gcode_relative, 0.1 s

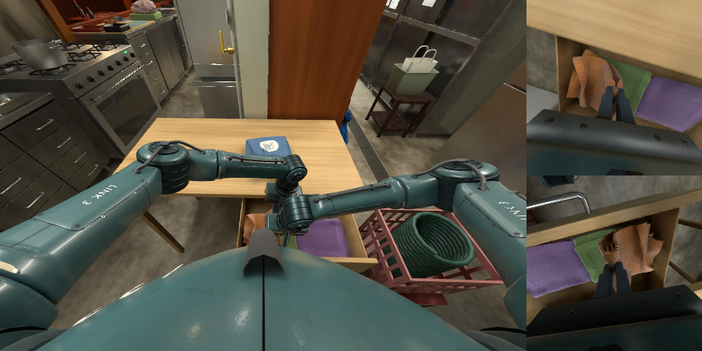R 344 -48 796, 19 14 -97, 0 99 14, 8. L 425 -48 797, -4 16 -99, 1 -99 -16, 8. Base. Head 0 49. Camera 107 0 1346, 66 0 -75, 0 -100 0

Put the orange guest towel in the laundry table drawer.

T1 G91 G1 X0.0 Y-7.5 Z-5.4 A-0.7 B0.1 C0.0 S4.8
T2 G91 G1 X-0.1 Y-7.4 Z-5.5 A-0.7 B-0.1 C0.1 S4.1
